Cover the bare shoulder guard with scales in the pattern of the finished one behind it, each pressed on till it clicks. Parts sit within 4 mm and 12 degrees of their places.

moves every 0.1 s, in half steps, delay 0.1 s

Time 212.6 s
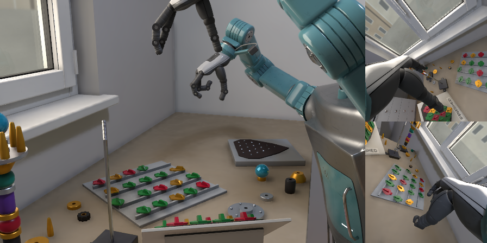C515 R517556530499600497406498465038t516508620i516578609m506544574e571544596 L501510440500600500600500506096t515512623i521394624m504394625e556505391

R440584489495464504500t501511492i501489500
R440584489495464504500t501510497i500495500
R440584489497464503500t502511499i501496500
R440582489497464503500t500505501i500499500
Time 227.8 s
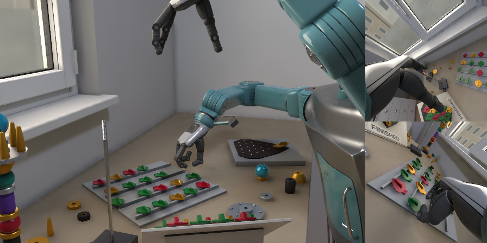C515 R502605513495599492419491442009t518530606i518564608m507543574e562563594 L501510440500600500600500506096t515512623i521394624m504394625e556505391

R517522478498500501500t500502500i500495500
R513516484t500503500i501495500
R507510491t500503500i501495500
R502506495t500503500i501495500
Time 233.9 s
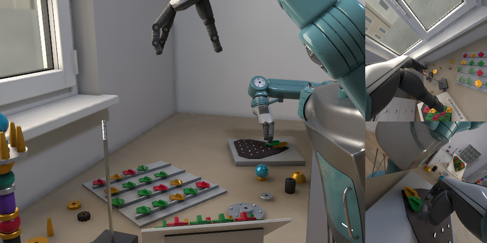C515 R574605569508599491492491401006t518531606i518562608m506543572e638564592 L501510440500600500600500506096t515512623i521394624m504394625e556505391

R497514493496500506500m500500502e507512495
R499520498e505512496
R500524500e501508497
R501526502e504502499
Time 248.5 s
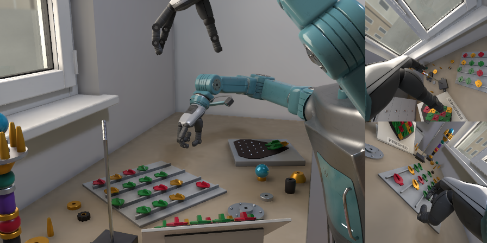C515 R500594525497600491430491429009t517530607i518564608m506543574e569558597 L501510440500600500600500506096t515512623i521394624m504394625e556505391

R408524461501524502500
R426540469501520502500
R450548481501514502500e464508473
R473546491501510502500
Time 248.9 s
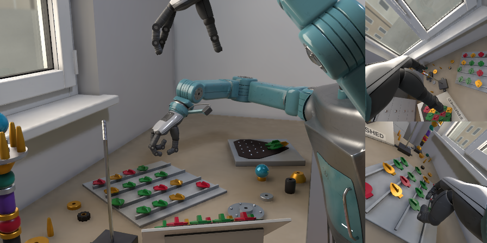C515 R482598517495600491420491441009t517530607i518564608m506543574e553559588 L501510440500600500600500506096t515512623i521394624m504394625e556505391

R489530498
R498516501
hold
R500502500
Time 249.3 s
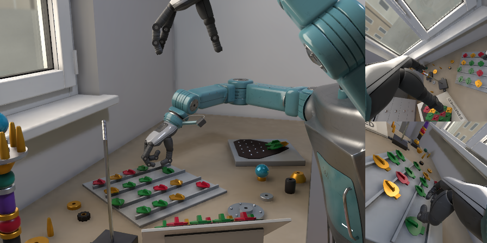C515 R478605515494599492417491445009t517530607i518564608m506543574e550560586 L501510440500600500600500506096t515512623i521394624m504394625e556505391

hold
R501500502
R505494509503502503500
R512488519509504507500
R521490533515508511500
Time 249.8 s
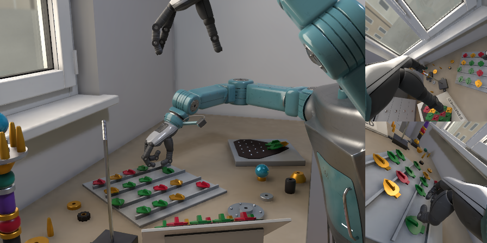C515 R478605516493600493417490445009t517530607i518564608m506543574e551560586 L501510440500600500600500506096t515512623i521394624m504394625e556505391

R528500545518510514500
R523512538516508513500
R516520524512506510500
R508516510
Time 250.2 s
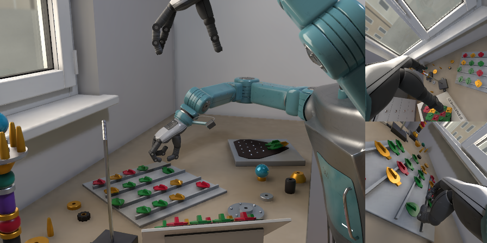C515 R483604524484599504415489449009t517530607i518564608m506543574e557560591 L501510440500600500600500506096t515512623i521394624m504394625e556505391

hold
hold
R500500500
hold
R502506495502500499500t500504499i500495500
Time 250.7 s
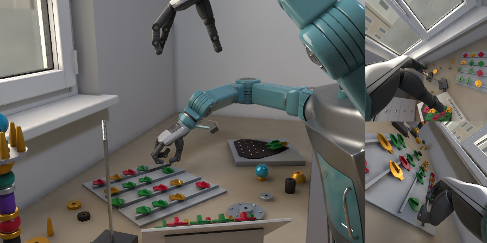C515 R484606526482598507414488450009t517530607i518564608m506543574e558561592 L501510440500600500600500506096t515512623i521394624m504394625e556505391

R508516486502498499500
R514524482503496497500i501495500
R513522484501496497500t501502500i501495500
R508516488i501495500
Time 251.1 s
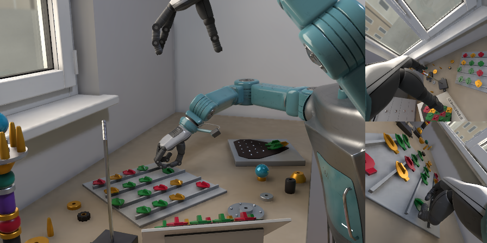C515 R486610523483598509415490448003t517533606i518559608m506543574e557562591 L501510440500600500600500506096t515512623i521394624m504394625e556505391

R503510492500498500500t500502500i500495500
Rt499503500i500495500
Ri500496500
Rt500503500
Rt501500499i501498498
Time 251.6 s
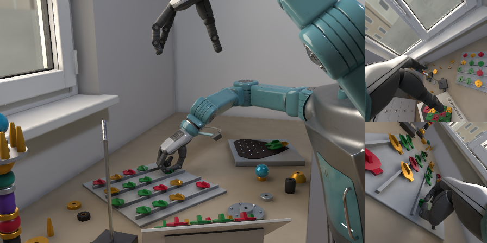C515 R486611522483598509416490447000t517536606i519553608m506543574e556562590 L501510440500600500600500506096t515512623i521394624m504394625e556505391

Rt501502498i501496497m500500498
R500498500t501504497i501495496m500500497
R502492499m500500497
R502480499t501506497i501495497m500500497
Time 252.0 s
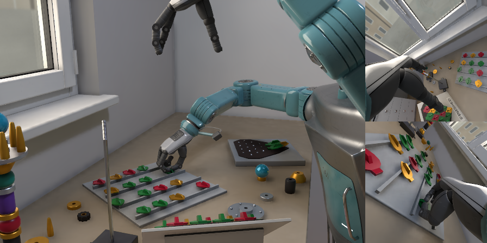C515 R486611522483598509416490447000t518536606i519552608m507543573e556562590 L501510440500600500600500506096t515512623i521394624m504394625e556505391

R503460503499496498500m500500497
R511444506499492496500m500500497
R532436522498486494500m500500497
R555440537500482494500
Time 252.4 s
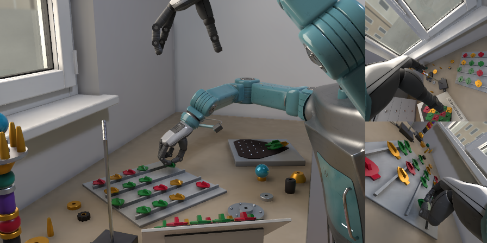C515 R487604522484598508417491445000t518536606i519552608m507543569e557560591 L501510440500600500600500506096t515512623i521394624m504394625e556505391

R575456550497478493500m500500497
R590476555496474491500
R598490561496472489500m500500497
R599496563498470488500
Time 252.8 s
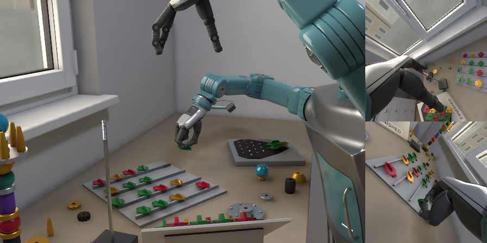C515 R502594531488599504426494433000t518536606i519552608m507543566e573558599 L501510440500600500600500506096t515512623i521394624m504394625e556505391

R599500563497468486500
R597502563495466487500m500501499
R597502563495466487500e594516505
R599500563497468486500e585524497
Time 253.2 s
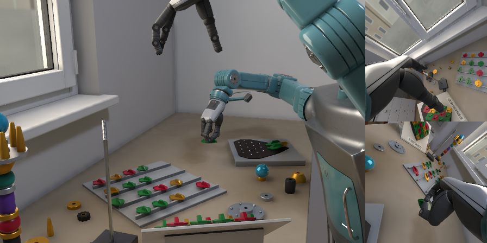C515 R523594544495600499443497418000t518536606i519552608m507544564e596559603 L501510440500600500600500506096t515512623i521394624m504394625e556505391

R599500563497468486500e581520493
R599502563497468486500e570514488
R597502563497468486500
R597502563498470488500
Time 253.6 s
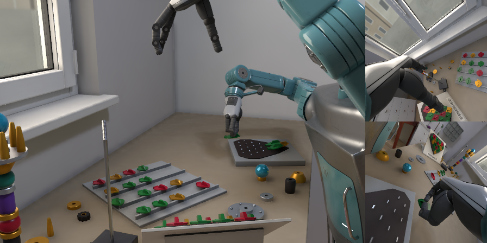C515 R544594557504600496463498407000t518536606i519552608m507544563e613563602 L501510440500600500600500506096t515512623i521394624m504394625e556505391

R599502563498472488500
R598504561498474488500e556512478
R588510556498478490500e552506478
R572516547499484492500e550488479
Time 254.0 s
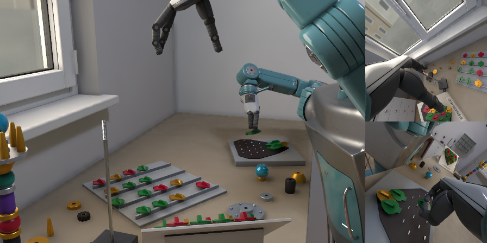C515 R564594569511599495482497402000t518536606i519552608m507544563e627566598 L501510440500600500600500506096t515512623i521394624m504394625e556505391

R548524531500490494500e535472484
R523530515500494496500e522470491
R507522506e507482497
hold
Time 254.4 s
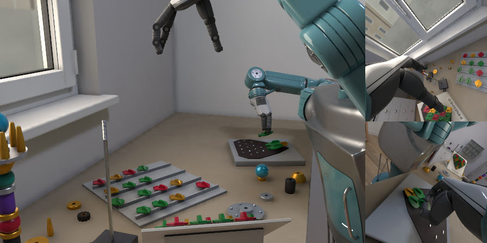C515 R575598576515599495490497401000t518536606i519552608m507544563e635562594 L501510440500600500600500506096t515512623i521394624m504394625e557505391

hold
hold
R497512499
R497522499
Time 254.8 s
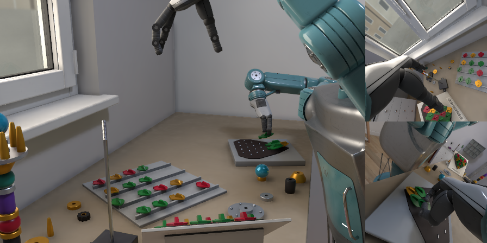C515 R575600576516599495491497400000t518536606i519552608m507544563e635561594 L501510440500600500600500506096t515512623i521394624m504394625e556505391

R498522501
R500518500
R500514500
R500510500
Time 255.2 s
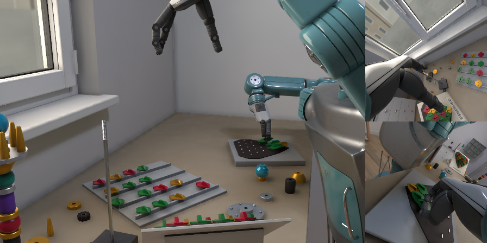C515 R575604576516599495491497400000t518536606i519552608m507544563e635562594 L501510440500600500600500506096t515512623i521394624m504394625e556505391

R500508500
R500506500
R500504500
hold
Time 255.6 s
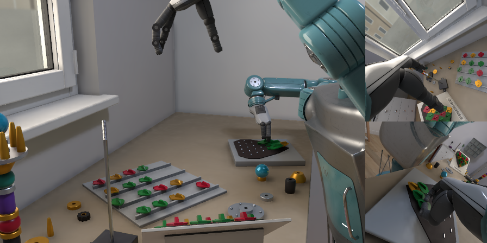C515 R575606576516599496491497400000t518536606i519552607m507544563e635562594 L501510440500600500600500506096t515512623i521394624m504394625e556505391

hold
R500502500t500503499i500497499
R500504500t500500501i500499500
Rt500499500i500501500
Rt500498500i500502500
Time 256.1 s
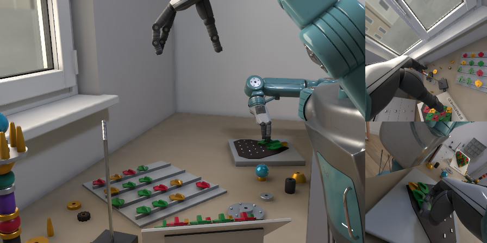C515 R575606576516599496491497400000t518536606i519552608m507544563e635562594 L501510440500600500600500506096t515512623i521394624m504394625e556505391

R500500500t500497500i500503500
R498496501t500497500i500503500
R489494500497500503500t500496500i499507500m500499504
R478494500495500508500t500498500i499507500m500499507
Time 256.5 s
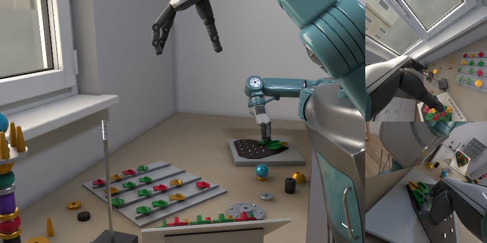C515 R575606576516599496491497400002t518533606i519555608m507544563e635562594 L501510440500600500600500506096t515512623i521394624m504394625e556505391

R469498493494500511500t500500501i499505500m500499507
R466500485494500511500t500501500m500500506
R476502483494500511500t500501500m500500504
R489506487495500510500m500501503
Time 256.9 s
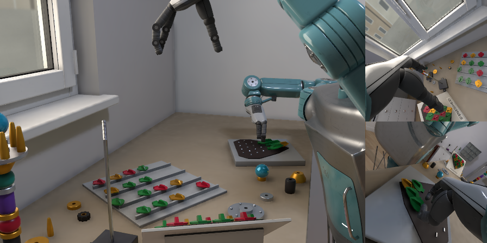C515 R569605574509599491491492401006t518532607i518562608m507543571e632563595 L501510440500600500600500506096t515512623i521394624m504394625e556505391

R497512493496500506500
R499520498
R500524500
R501526502
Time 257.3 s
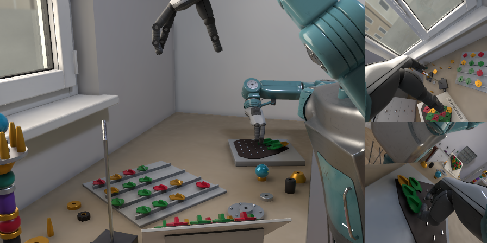C515 R567607573505599488491489401006t518532605i518562608m507544574e633564595 L501510440500600500600500506096t515512623i521394624m504394625e556505391

R500530500e502508499
R499530498e502508499
R501528497t499496505e497508499
Rt499495507
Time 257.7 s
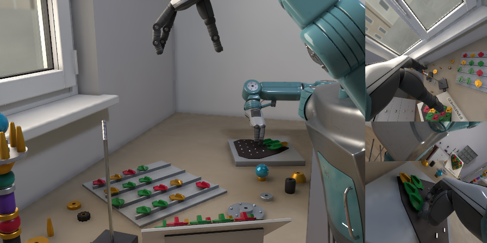C515 R567609573504599489491490401003t518535601i518562608m507544574e633564595 L502510440500600500600500506096t515512623i521394624m504394625e556505391

R500526496t499495508
Rt499494509
Rt499493510
R499512496t498490511i499502500
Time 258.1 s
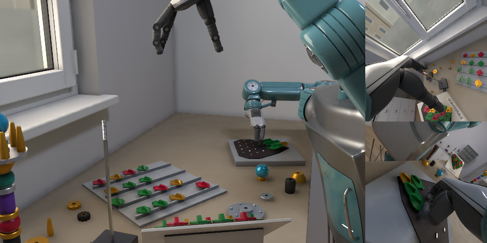C515 R567609573504599490491491401003t518535601i518562608m507544574e633564595 L502510440500600500600500506096t515512623i521394624m504394625e556505391

R499488496t498488511
R492460490497502499500t498488510i500502500
R478434481498508501500t498489506
R466434468498512501500t500501498
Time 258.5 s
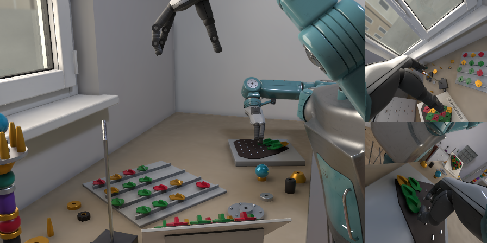C515 R566605572505599489491490401013t517526611i518564608m507544574e632564595 L501511440500600500600500506096t515512623i521394624m504394625e556506391

R459460460500514500500t501506495
R456482457500514500500t501507494
R454490458500514500500
R456492457498514501500e466502513
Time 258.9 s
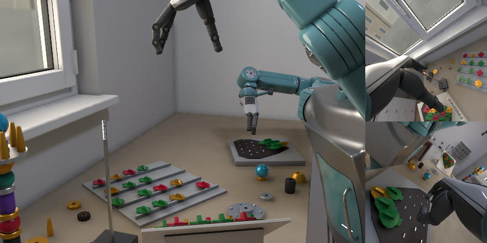C515 R558595565503599489482490402011t517528608i518564608m507544574e627562598 L501510440500600500600500506096t515512623i521394624m504394625e556505391

R457496456498516501500
R457500456500516500500
R457502456500516500500
R459500454501516502500
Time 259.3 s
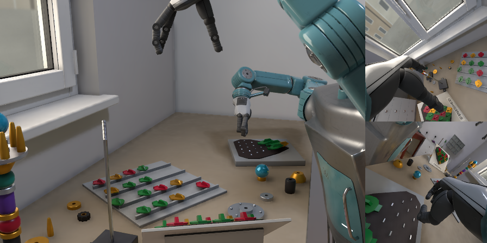C515 R549594556503599489471490405010t517529606i518564608m507544574e619561600 L501510440500600500600500506096t515512623i521394624m504394625e556505391

R461500455501518502500
R461500455501518502500
R459500456498518501500
R454500447500522500500
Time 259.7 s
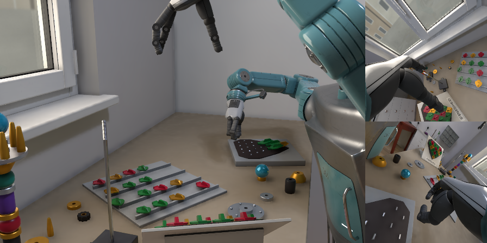C515 R541594546501599489459491409010t517529606i518564608m507544574e611560602 L501510440500600500600500506096t515512623i521394624m504394625e556505391

R443500430501530502500
R436502413501536502500
R436500407500538500500
R438500406500536500500
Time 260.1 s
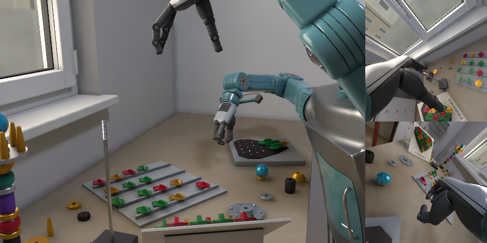C515 R529594532499600490442491419010t517529606i518564608m507544574e596559603 L501510440500600500600500506096t515512623i521394624m504394625e556505391

R440500405501536502500e369500471
R444504406501534502500e370494458
R449508406501534502500e371496443
R457522416501530502500
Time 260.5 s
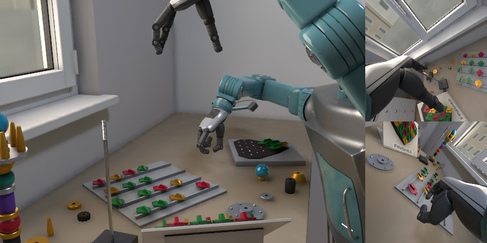C515 R517595513497600491424492436010t517529606i518564608m507544574e569559597 L501510440500600500600500506096t515512623i521394624m504394625e557505391

R467540431501524502500
R478548455501518502500
R489544476501512502500
R495532491
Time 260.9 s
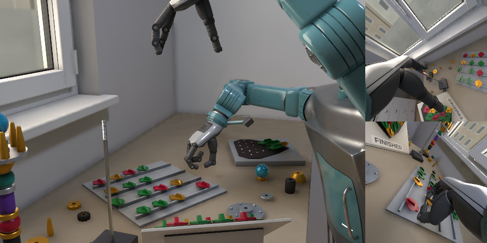C515 R510601498495600492414491450010t517529606i518564608m507544574e550562586 L501510440500600500600500506096t515512623i521394624m504394625e556505391

R499516498500502500500
hold
hold
hold
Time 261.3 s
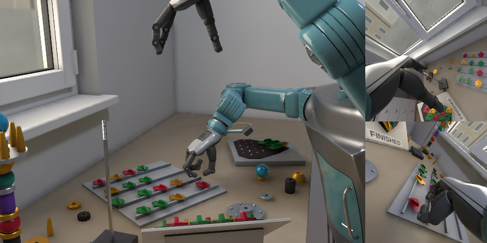C515 R509606497494600492412491453010t517529606i518564608m507544574e548564584 L501510440500600500600500506096t515512623i521394624m504394625e556505391

R507510491501502502500i500497500
R512518482501502504500t500502500i500495500
R514520480501500504500t500502500
R511516485501500504500t501504500i501495500
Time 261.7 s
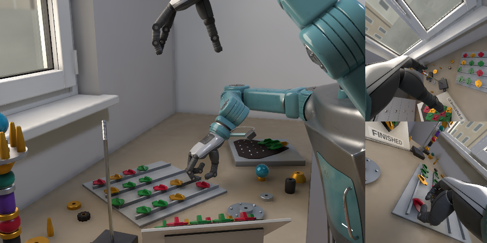C515 R510607495493599493412490453008t517530606i518562608m507544574e547565583 L501510440500600500600500506096t515512623i521394624m504394625e556505391

R507512491i501495500
R504506494t500503500i500495500
Rt500503500i501495500
R500500500t500503500i501495500
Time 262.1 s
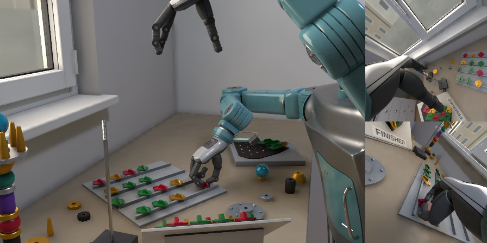C515 R512610493491599494412489453000t518534607i519556608m507544574e545567581 L501510440500600500600500506096t515512623i521394624m504394625e556505391

Rt500503500
Rt500499499i500499499
Rt500501498i500498498
R500496500t500503497i500496497m500500497
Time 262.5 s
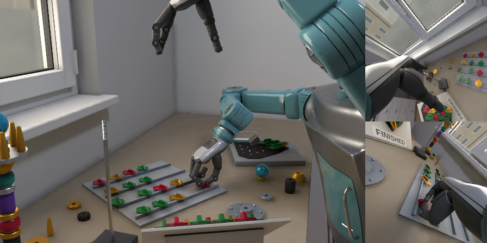C515 R512610493491599494412489453000t518535607i519553608m507544574e545567581 L501510440500600500600500506096t515512623i521394624m504394625e556505391

R500488500t501505497i501495497
R501472502500498500500m500500497
R500456506502494499500t501506498i501495497m500500497
R503444520501490497500m500500497e521462522
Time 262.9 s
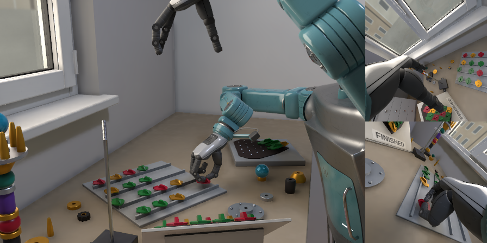C515 R512606493491599494413489452000t518535606i520552607m507544571e545565581 L501510440500600500600500506096t515512623i521394624m504394625e556505391

R509442539499484498500m500500497e546462542
R517452560499478498500
R522470575500474496500m500500497
R530484583500470496500
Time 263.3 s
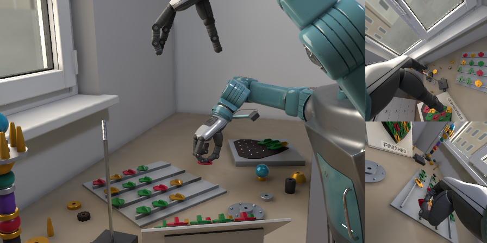C515 R514595502494600493419491441000t518536606i519552608m507544567e554559589 L501511440500600500600500506096t515512623i521394624m504394625e556505391

R539494586499468496500
R546500585499466496500m500500497
R549500584500466496500
R556500584502464495500
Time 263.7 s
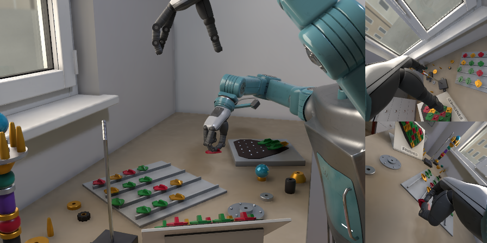C515 R523594520498600491435492425000t518536606i519552608m507544564e577559600 L501510440500600500600500506096t515512623i521394624m504394625e556505391

R564502583502464495500
R572502582500464494500
R580502581500464494500
R575502572502468495500e581508494
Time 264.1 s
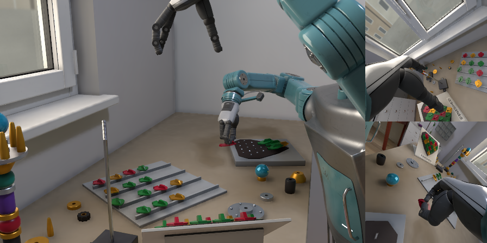C515 R537594537503600491455493411000t518536606i519552608m507544563e600559603 L501510440500600500600500506096t515512623i521394624m504394625e556505391

R563502557502474495500
R554502546502480495500
R550502541502484495500
R549500539501484497500
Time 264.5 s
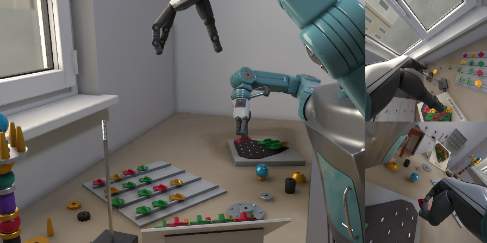C515 R550594549506600492470495405000t518536606i519552608m507544563e615560602 L501511440500600500600500506096t515512623i521394624m504394625e556505391

R552500540501484497500
R554502539500486496500
R554502539500488496500
R561506543501486497500e550512479
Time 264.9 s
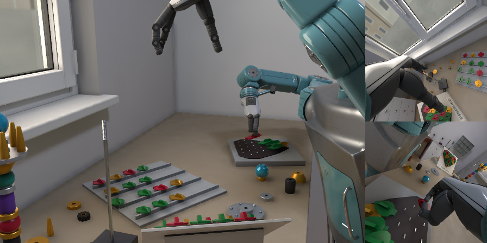C515 R561594557508599493480495402000t518536606i519552608m507544563e625561599 L501510440500600500600500506096t515512623i521394624m504394625e556505391

R574510549501484497500e558512471
R566518543501488497500e551512472
R538528526501492497500
R514526509
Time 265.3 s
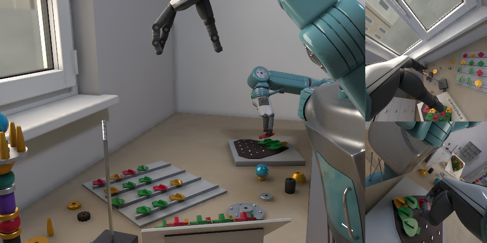C515 R574597566510599494489495401000t518536606i519552608m507544563e636563593 L501510440500600500600500506096t515512623i521394624m504394625e556505391

R503514503
R500504500
hold
hold
R497510499
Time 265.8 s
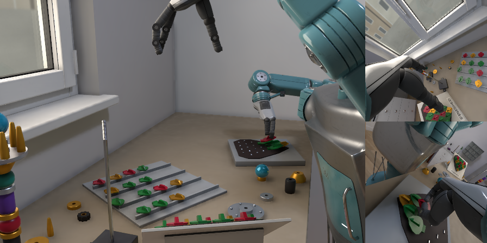C515 R575600567510599495490496401000t518536606i519552608m507544563e638564592 L501510440500600500600500506096t515512623i521394624m504394625e556505391

R497520499
R498522501
R500518500
R500512500
